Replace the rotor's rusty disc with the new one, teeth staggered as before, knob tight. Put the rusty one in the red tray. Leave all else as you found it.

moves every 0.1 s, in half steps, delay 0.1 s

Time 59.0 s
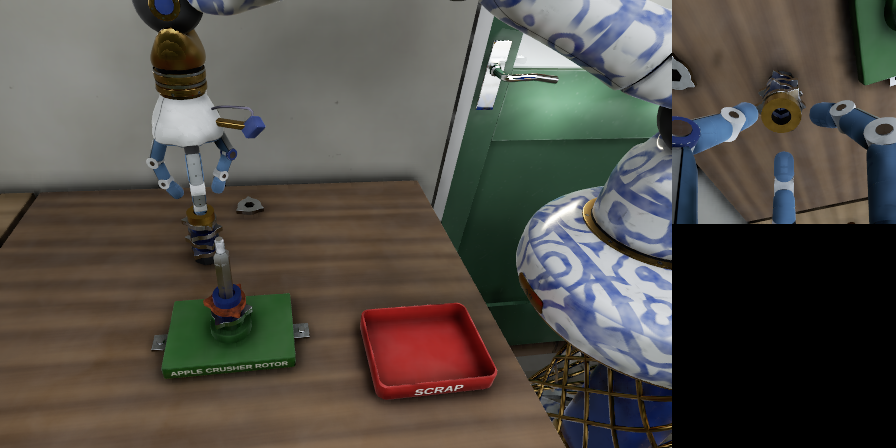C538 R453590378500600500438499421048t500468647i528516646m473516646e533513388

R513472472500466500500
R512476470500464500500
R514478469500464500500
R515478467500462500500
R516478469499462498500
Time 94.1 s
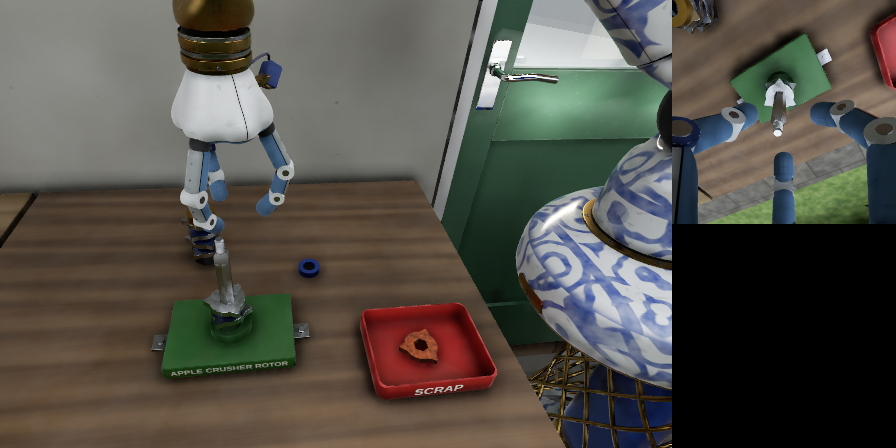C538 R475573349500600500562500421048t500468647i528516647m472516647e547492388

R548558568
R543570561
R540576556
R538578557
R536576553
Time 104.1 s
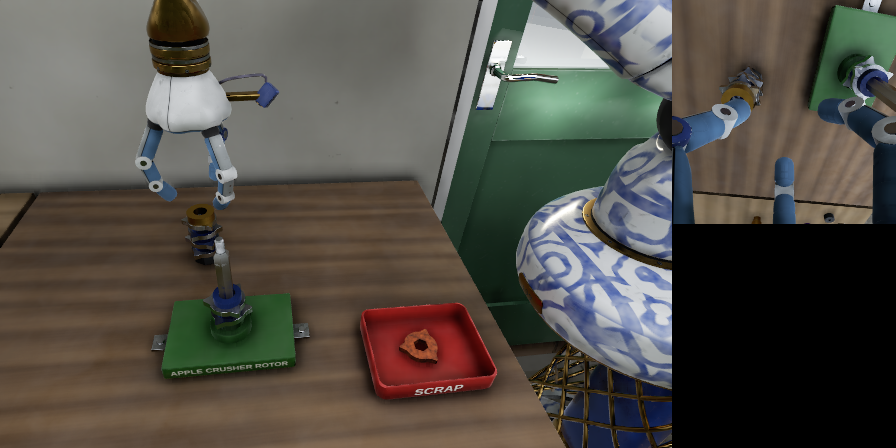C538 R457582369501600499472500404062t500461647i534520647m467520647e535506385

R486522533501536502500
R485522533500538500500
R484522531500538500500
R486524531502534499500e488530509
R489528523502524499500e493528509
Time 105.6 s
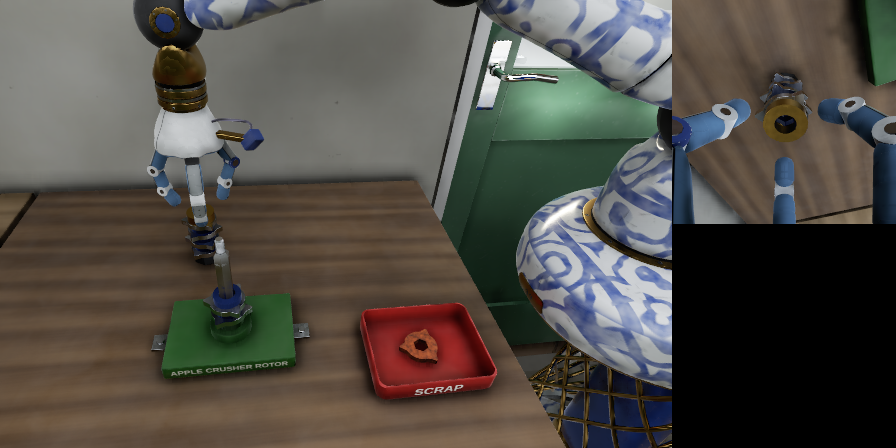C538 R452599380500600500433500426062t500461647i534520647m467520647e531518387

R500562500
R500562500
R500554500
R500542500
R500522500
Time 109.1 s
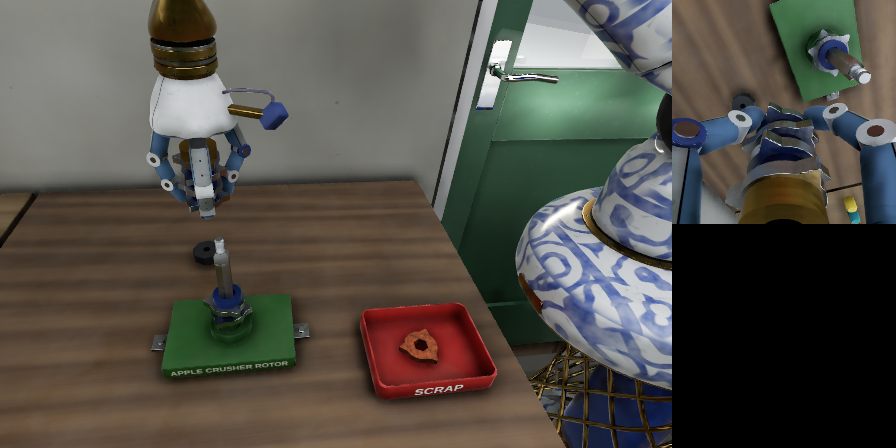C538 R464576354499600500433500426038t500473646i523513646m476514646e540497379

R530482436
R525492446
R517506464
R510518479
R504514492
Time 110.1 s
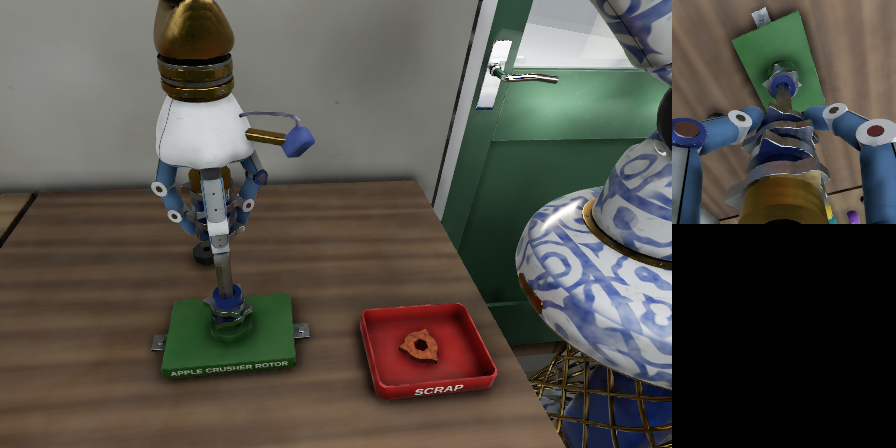C538 R469578341500600500431500427038t500473646i523513646m476514646e541494374

R502522499
R502524499500502500500
R501524502
R500524500
R500524500
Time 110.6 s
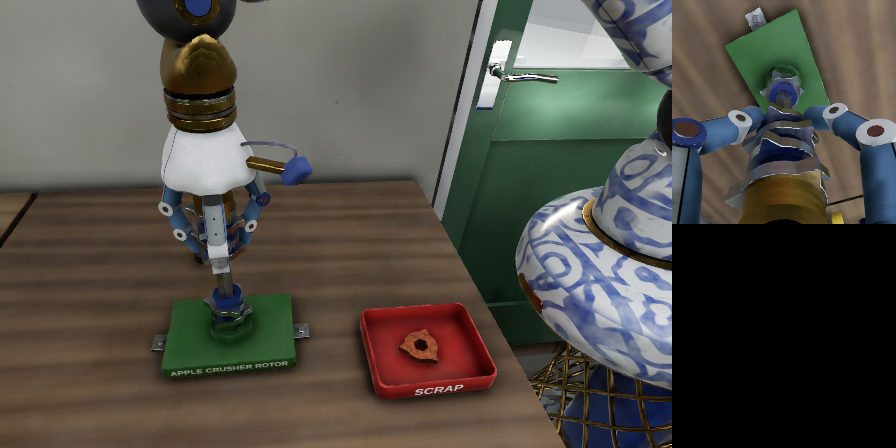C538 R470585341500600500429500430038t500473646i523513646m476514646e540496373

R500524500
R502524499
R502524499
R500524500
R500524500
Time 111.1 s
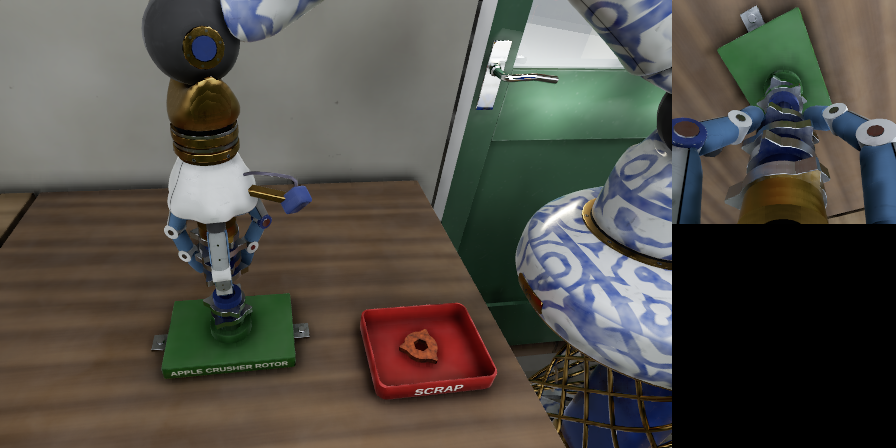C538 R470593341500600500429500430038t500473646i523513646m476514646e538499373

R500524500
R502524499
R500524500
R500520500
R502510499
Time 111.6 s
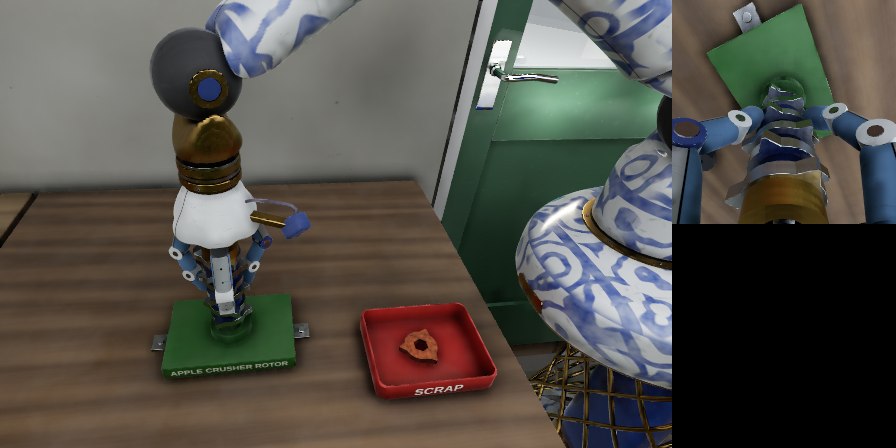C538 R470601341500600500429500430038t500473646i523513646m476514646e535502373

hold
R501498502
hold
R500500500t500512495i484492493m516491493
Rt500504499i494497498m506497498
Rt500499500i501500500m499500500
Rt500499500i501501500m499501500
Rt500498500i501501500m499501500
Rt500498500i502501500m498501500
Rt500494500i505503500m495503500
Rt500492500i508505500m493504500
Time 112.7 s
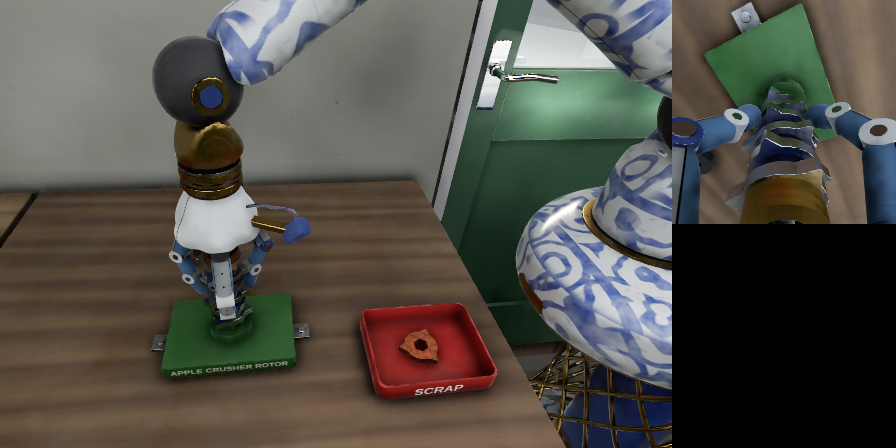C538 R470601341500600500429500430044t500470647i525515647m474515647e535502373

Ri507504500
hold
hold
hold
R500496500
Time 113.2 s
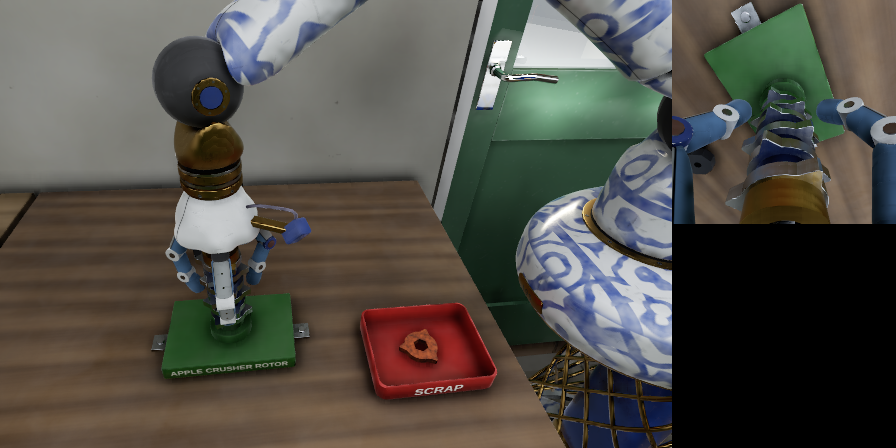C538 R470601341500600500429500430060t500462647i533519647m467519647e535502373

R500478500
R501456502e511484507
R503438501e515478507
R500426500
R499422498
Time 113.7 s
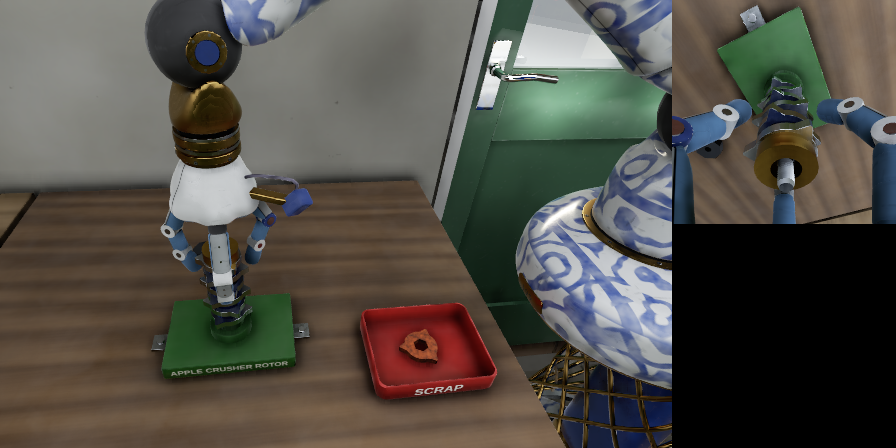C538 R470588341500600500429500430060t500462647i533519647m467519647e539497374

R501424502
R497434510
R492448518500496500500
R486472531500482500500
R480492544502470499500
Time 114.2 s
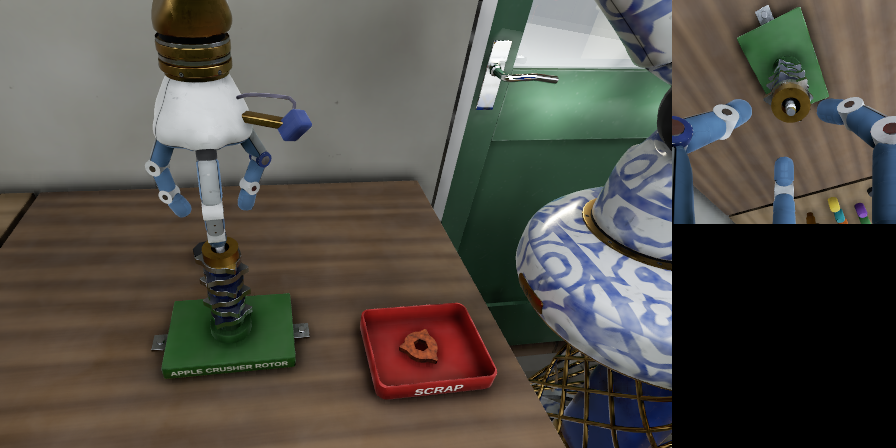C538 R468572345500600500433499426060t500462647i533519647m467519647e542493375

R475508549502466499500
R475520549500464500500
R479528548500464500500
R482532545500464500500
R482538538500464500500
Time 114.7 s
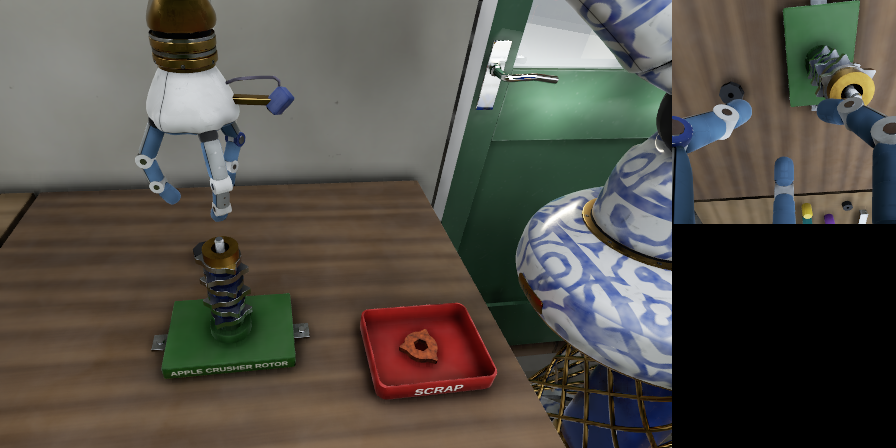C538 R462578358500600499462500407060t500462647i533519647m467519647e538500381

R484542538501464502500
R483542536501464502500
R483542536503464501500
R483544536503464501500
R483544536500464500500e487540524
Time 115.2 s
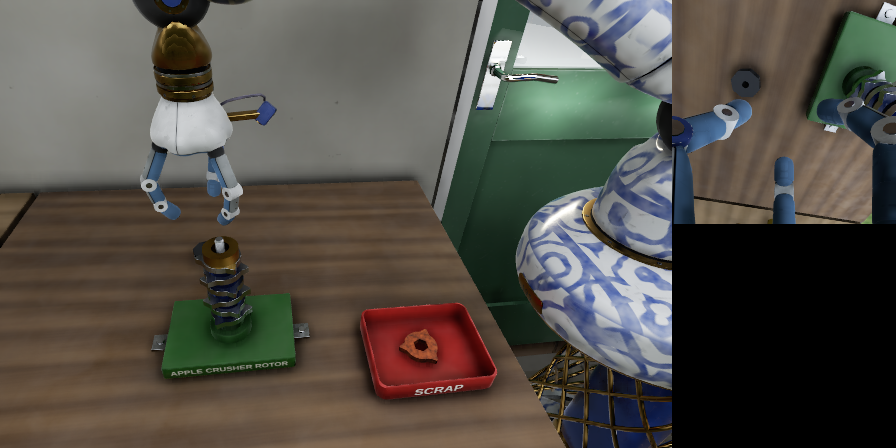C538 R457590369500600500497500400060t500462647i533519647m467519647e534509386

R485544535500464500500
R483544536501464502500
R485544533501464502500
R488546530500466500500
R491546522500480500500
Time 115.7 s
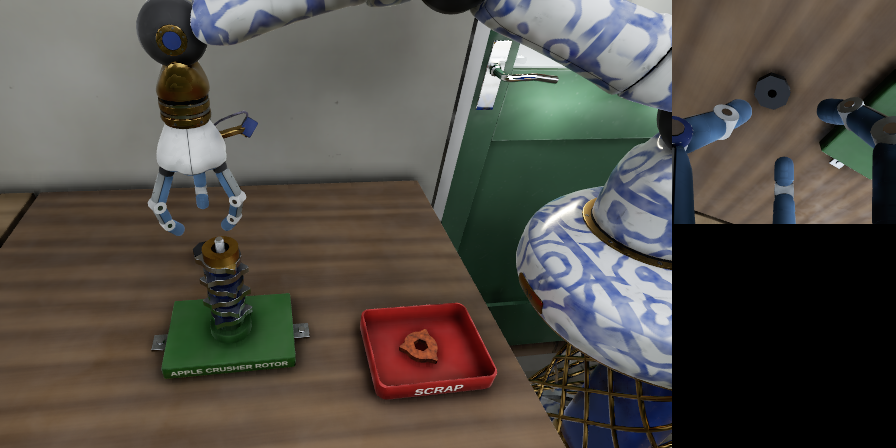C538 R453603378501600499531499405060t500462647i533519647m467519647e531521391

R496540512501494502500
R498524505
hold
hold
hold
hold
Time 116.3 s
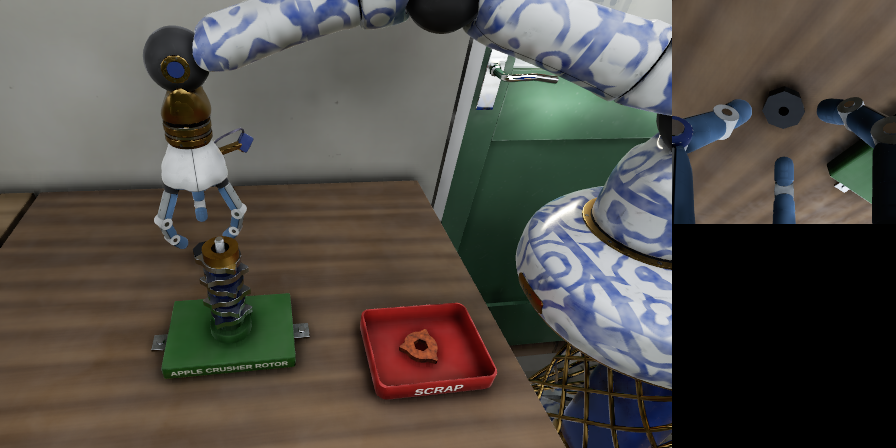C538 R452609379500600500534500406060t500462647i533519647m467519647e530524391

R500522500
R499544498
R499550498
R500544500
R500526500
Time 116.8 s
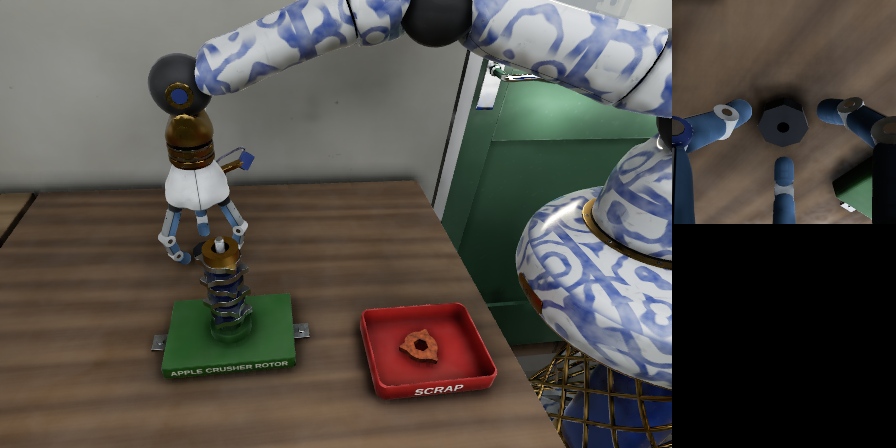C538 R452618379500600500533500406060t500462647i533519647m467519647e528529391

hold
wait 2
Rt500503500i497498500m503498500
Rt500505500i495497500m505497500
Rt500505500
Rt500505500i495497500m505497500
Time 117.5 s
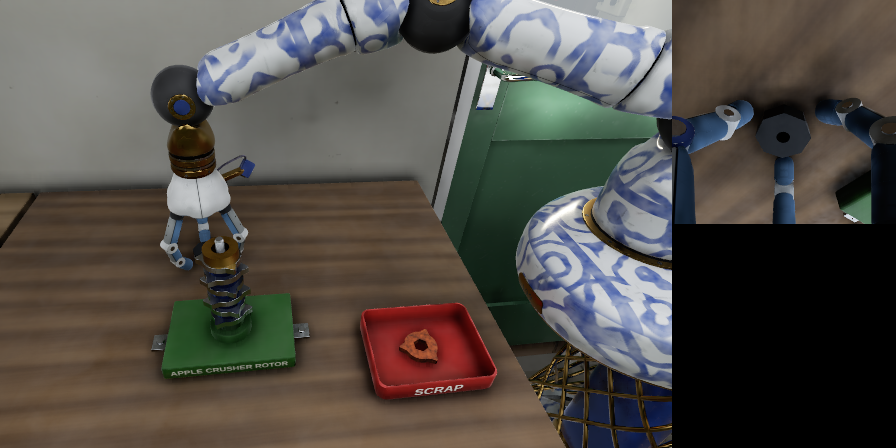C538 R452620379500600500534500406053t500466647i530517647m470517647e528530391

Rt500505500i495497500m505497500
Rt500505500i495497500m505497500
Rt500505500i495497500m505497500
Rt500505500i495497500m505497500
Rt500501499i499499499m502499499
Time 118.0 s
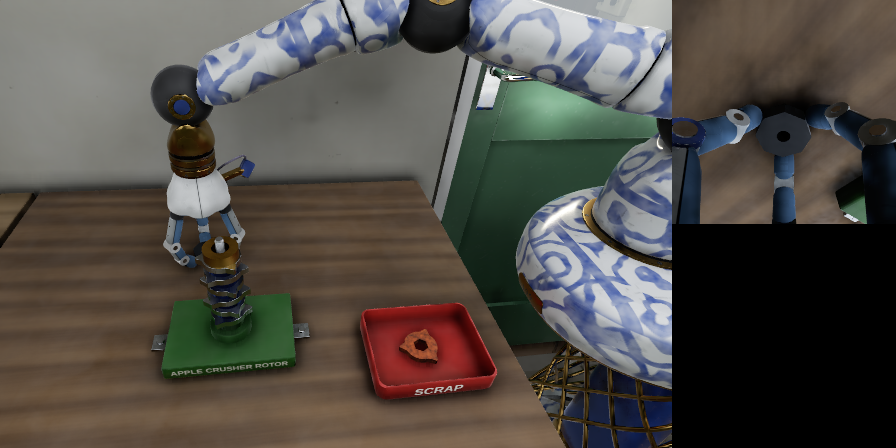C538 R452619379500600500534500406039t500473647i524514647m476514647e528530391

Rt500505498i493496497m508495497
Rt500510496i486492494m514492494
Rt500514495i483490492m517490492
hold
Rt500509497i489494496m511493495
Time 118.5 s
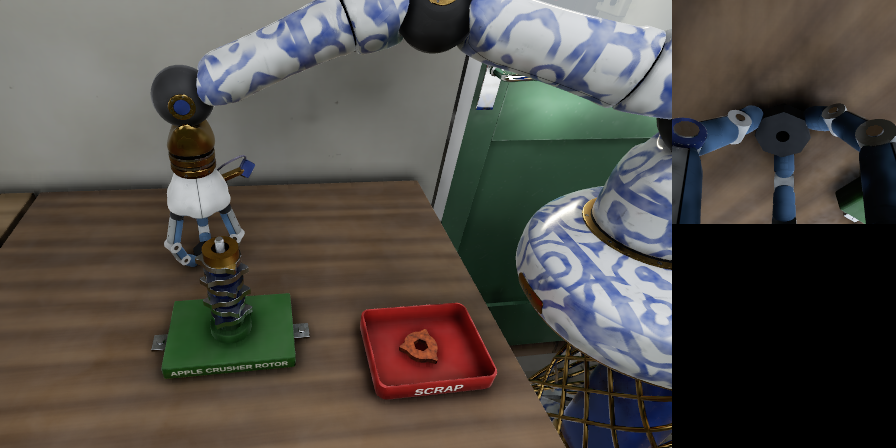C538 R452620379500600500534500406036t500473646i522513646m478513647e528530391

hold
hold
R502476499
R502452495500498500500
R507440489502488499500
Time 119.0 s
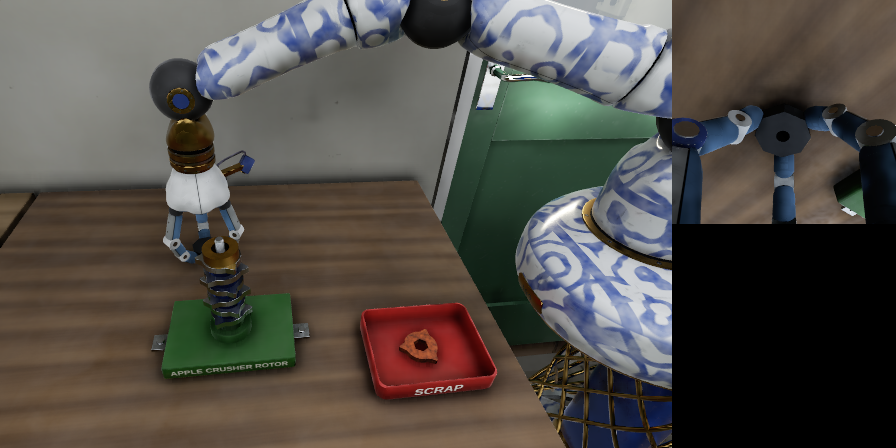C538 R452614379500600500534500406037t500473646i522513647m477513647e529526391

R508436482502476499500
R512434474499468498500e512466504
R514436469499464498500i490493495
R515440467500464500500t500510496i489492495m512492495
R517440464500464500500i490493495m511493495
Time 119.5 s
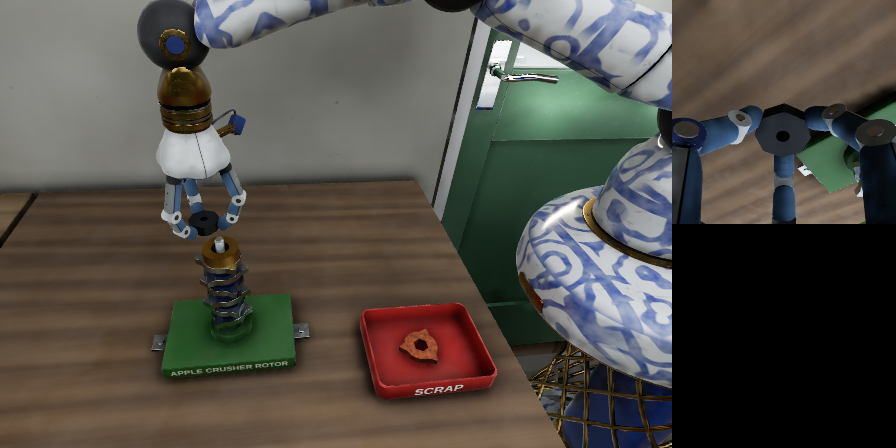C538 R456597372500600500560500420037t500473646i522513646m477513647e533516391

R519442463499462498500
R518444462499462498500
R517444460500464500500
R518444462500464500500
R519446459499464498500
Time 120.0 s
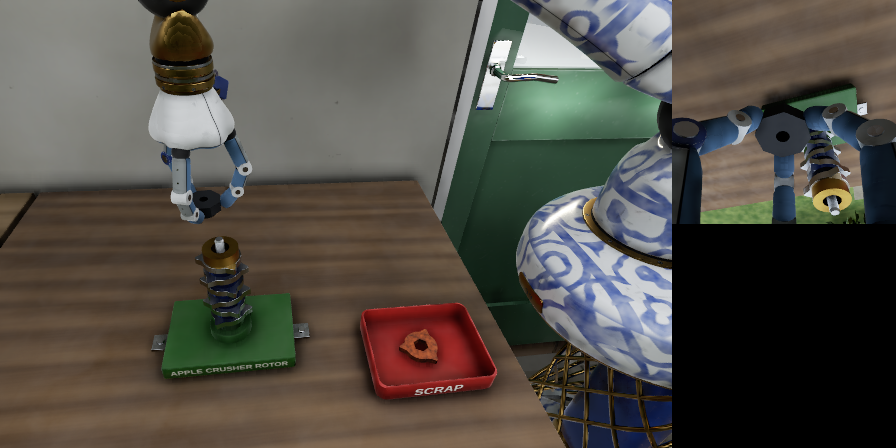C538 R460581361500600501584501446037t500473646i522513646m477513647e536506388

R521452454499464498500
R524460449500464500500
R526470444500464500500
R526482444499466498500e504492488
R524494449499470498500e501498491
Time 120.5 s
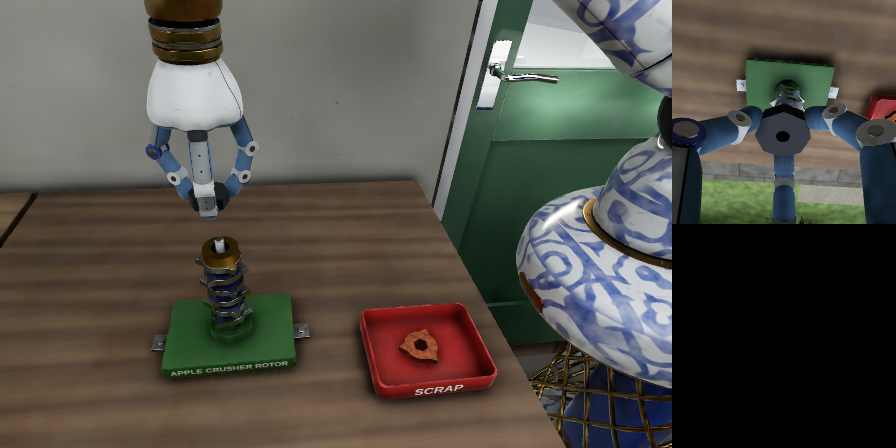C538 R467571346500600500598500478037t500473646i522513646m477513647e538501385

R517510464500480500500e499502496
R510520479
R504514492
hold
R501500502i490492496m510492495
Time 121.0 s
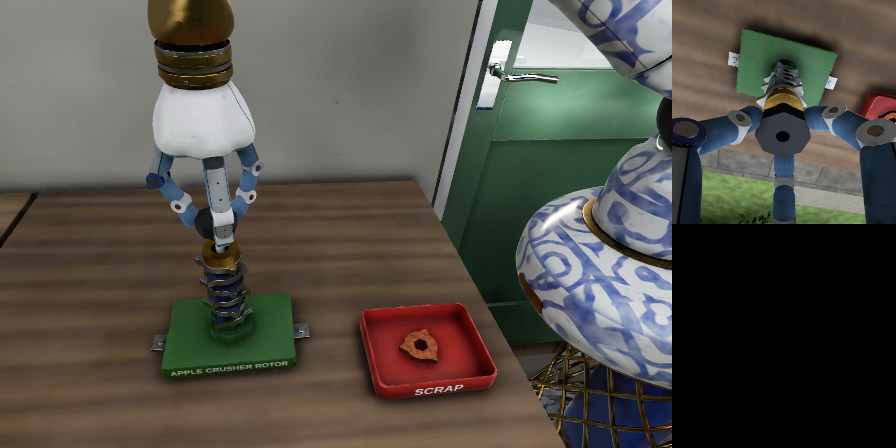C538 R470574341500600501599500487037t500473646i522513646m477513647e538501384

hold
R500500500
hold
R500502500
R499506498
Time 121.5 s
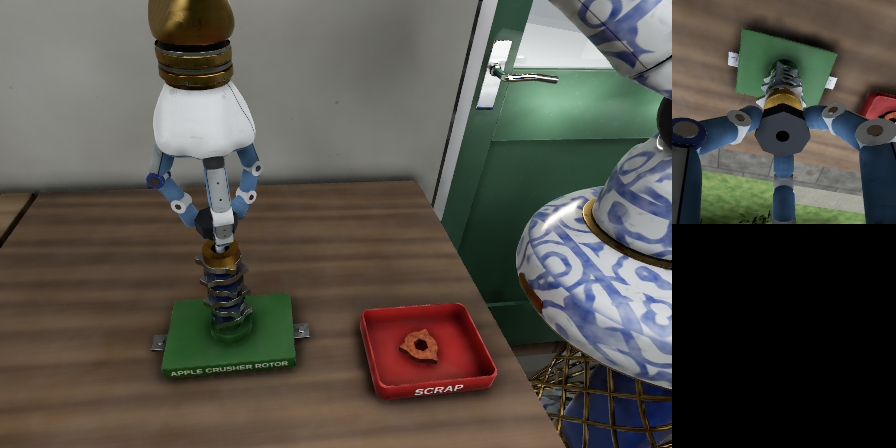C538 R470575341500600500599500487037t500473646i523512646m477513646e538501384

R501508497
R501510497
R500510500
R500510500
R500508500
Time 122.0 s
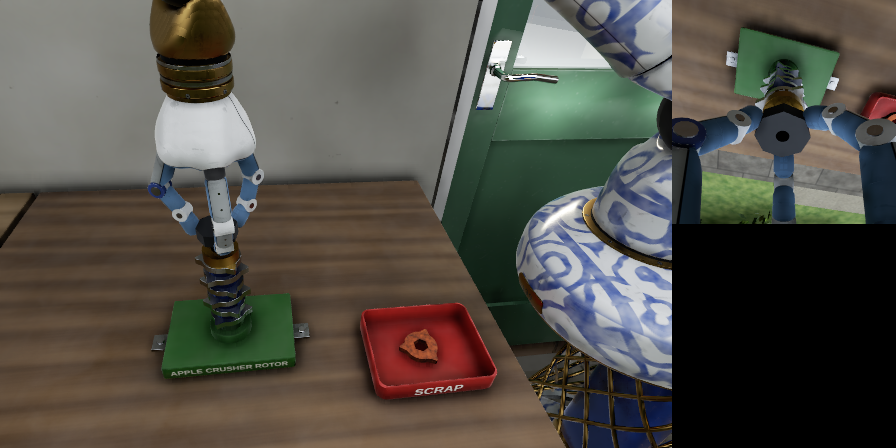C538 R470577341500600500599500487037t500473646i523512646m477513646e537502384

R500508500
R500510500
R500510500
R500498500t500512496i487492494m511491495
hold
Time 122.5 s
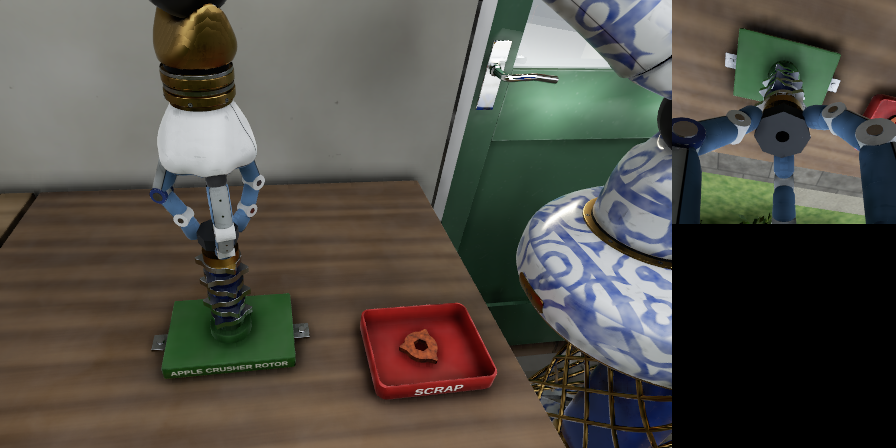C538 R470578341500600501599500487037t500473646i523512646m478513646e537503384

hold
Rm511490495
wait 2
R499502498500514500500t500511496i489492495m510491496
R499502498500534500500t500512496i488492495m511491495
R499502498498556501500i487491494
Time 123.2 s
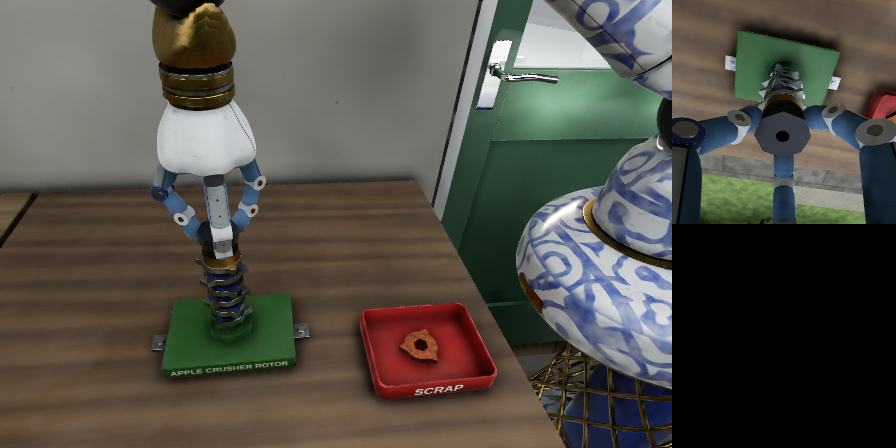C538 R470578341500600501597500475037t500473646i523512646m478513646e537502383

R500502500497576499500t500514495i485490493m513489494
R500502500499594498500t500516494i483489492m515488492
R500502500500606500500t500517493i483489491m516487491
R500502500500612500500m516487492e506486483
R500502500499614498500t500516494
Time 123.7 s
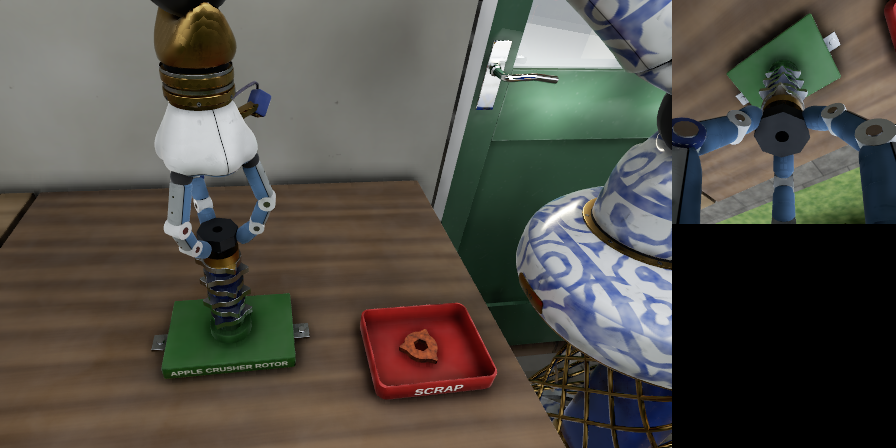C538 R470579341500600500540500408036t500473646i522512646m477512646e539498379

R500502500499614498500
R502502499499614498500
R503502501499612498500
R503502501500612500500
R503502501500614500500e506490483
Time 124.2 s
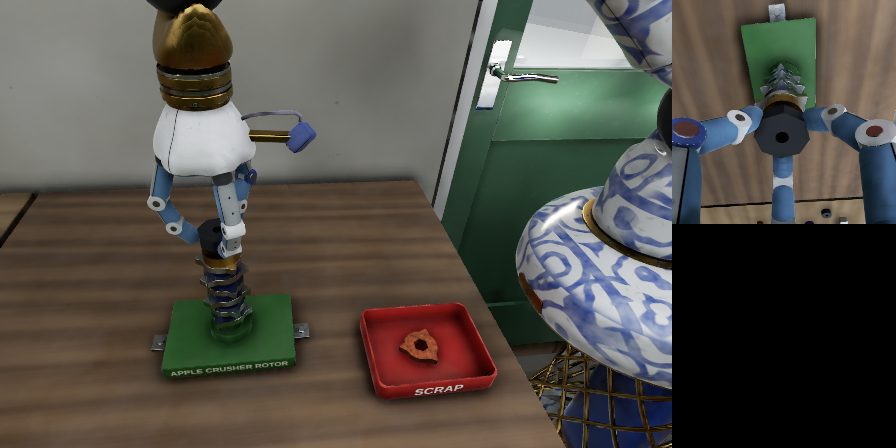C538 R469579341500600500437500422036t500473646i521513646m477512646e541494372

R503502501497614499500
R504502501497612499500i485487492m518487491
R504502499499612498500
R504502499499614498500
R504502499500614500500
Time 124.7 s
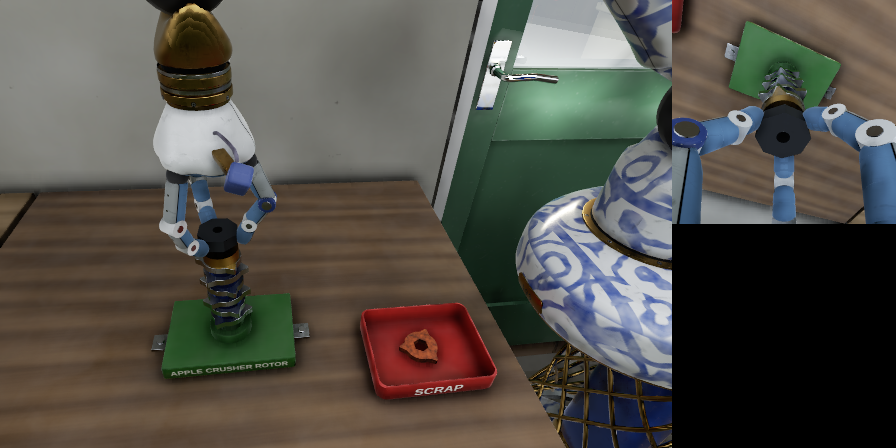C538 R469579341500600500402500519036t500474646i522513646m477513646e543491366

R504502499500614500500
R503502497500614500500
R503502497500612500500e504496482
R503502497498612501500
R501504497498612501500
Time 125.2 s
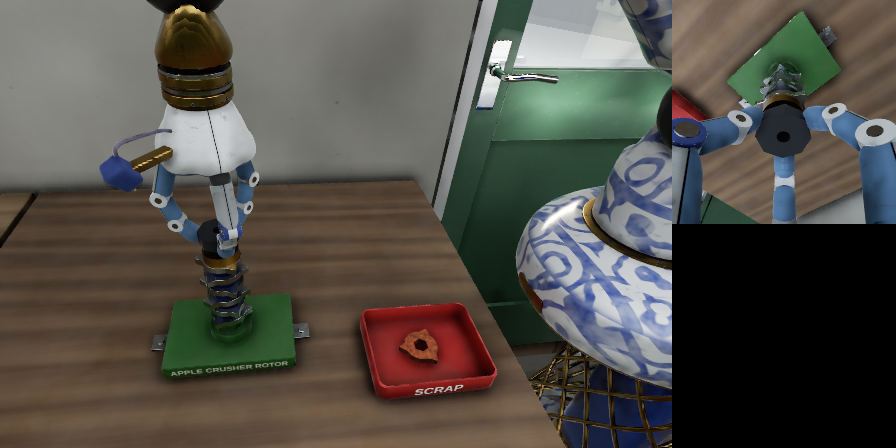C538 R469579342500600500472500596036t500474646i522513646m478513646e544490360

R501504497499614498500m516486491
R501502497499614498500
R501502497500612500500
R501504497500612500500
R499504498500606500500
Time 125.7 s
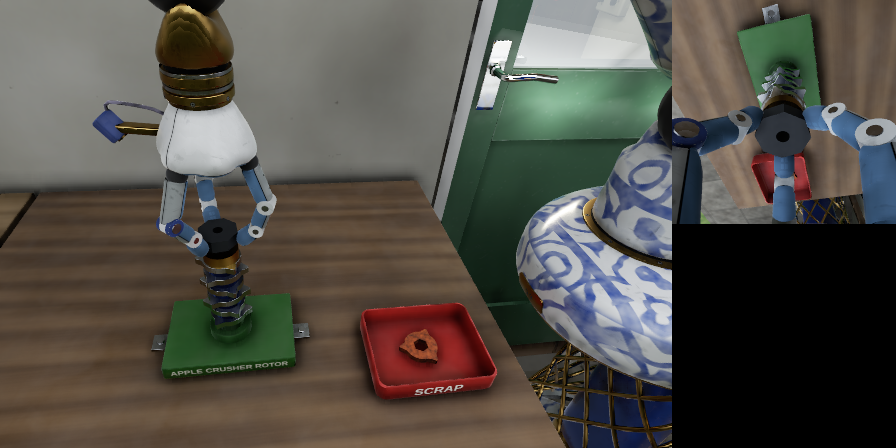C538 R470579342500600500572500570036t500473646i522512646m478513646e546490353

R499502498500566500500
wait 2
Rt500516493m515486492
Rt500512495i487490494m512490494
Rt500504499i495497499m504496499
R499504498500494500500t500499500i501500500m499500500
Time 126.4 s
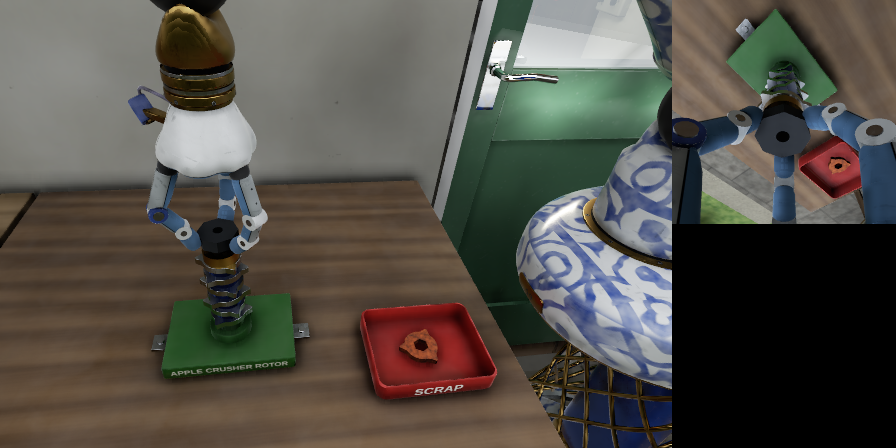C538 R470579341500600500589500546037t500473646i523513646m478513646e546490351

R499504498500488500500t500499500i501500500m499500500
R500504500500480500500t500498500i502500500m499501500
R500502500500462500500t500498500i502500500m498501500
R500500500500440500500t500495500i505502500m495503500e496500518
R500498500502414499500i506503499
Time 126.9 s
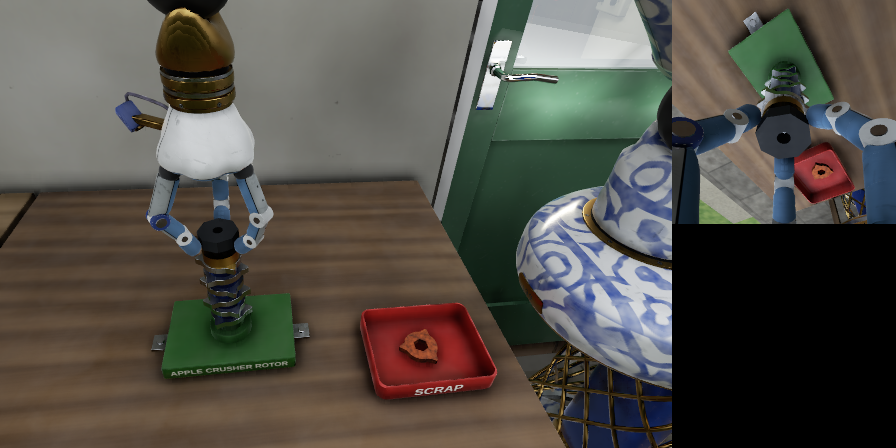C538 R470579341500600500571500570044t500469646i526515647m475515646e546490353

R500498500502394499500
R500500500500386500500i502501500
R500500500500386500500
R500498500500386500500
R500498500500384500500i499500500e495504532
